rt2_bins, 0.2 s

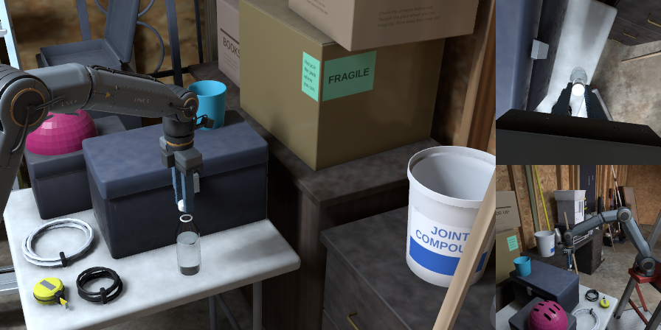R 649 -188 958, 1 0 -100, -58 -81 -1, 30. Camera -519 -808 1854, 80 31 -51, 36 -93 -1

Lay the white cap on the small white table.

0 128 128 128 128 128 128 255
